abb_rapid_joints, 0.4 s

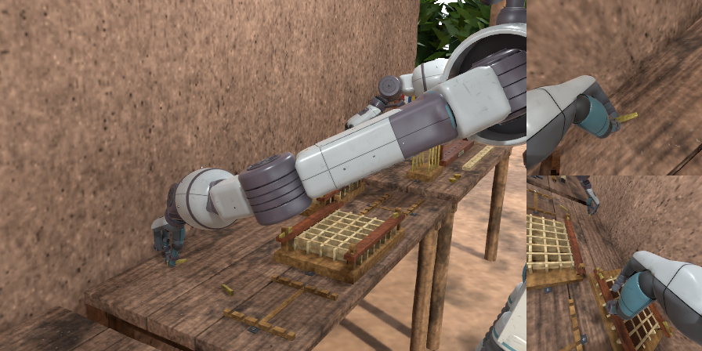R joints 76 80 -76 98 106 -46 -39, 623 -476 225, 1 0 -100, 70 72 1, 11, tips 21 36 153, 23 81 154, 9 54 92. L joints 73 43 -81 71 55 -35 28, 851 290 40, 3 -1 -100, -97 22 -3, 0, tips 21 -47 153, 24 -70 155, 9 -54 82. Torso joints 540. Base. Camera -194 1380 754, 53 -80 -30, -83 -55 0
T_ROB_R: MoveAbsJ [75.7,79.9,-76.1,98.2,106.2,-45.6,-38.9], vmax, fine, tool0;
T_ROB_R: g_MoveTo 11.0;
T_ROB_R: Set_thumb [21.4,36.0,152.9];
T_ROB_R: Set_index [23.1,80.5,154.2];
T_ROB_R: Set_middle [8.8,54.2,92.4];
T_ROB_L: MoveAbsJ [73.1,42.7,-81.3,70.7,54.9,-35.1,27.7], vmax, fine, tool0;
T_ROB_L: g_MoveTo 0.0;
T_ROB_L: Set_thumb [21.4,-47.3,152.9];
T_ROB_L: Set_index [24.4,-70.1,154.7];
T_ROB_L: Set_middle [8.9,-54.0,81.6];
Set_torso [540.1];
Set_base [0.0,0.0,0.0];

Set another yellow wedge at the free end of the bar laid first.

T_ROB_R: MoveAbsJ [75.6,79.9,-76.2,98.2,106.1,-45.6,-38.9], vmax, fine, tool0;
T_ROB_R: Set_thumb [21.5,36.5,152.9];
T_ROB_R: Set_index [23.1,80.3,154.2];
T_ROB_R: Set_middle [8.8,54.3,92.6];
T_ROB_L: MoveAbsJ [78.5,48.6,-82.9,81.6,66.9,-38.0,13.7], vmax, fine, tool0;
T_ROB_L: g_MoveTo 0.1;
T_ROB_L: Set_thumb [23.2,-60.2,148.6];
T_ROB_L: Set_index [26.3,-57.2,150.3];
T_ROB_L: Set_middle [8.9,-55.0,78.6];
Set_base [0.0,0.1,0.0];
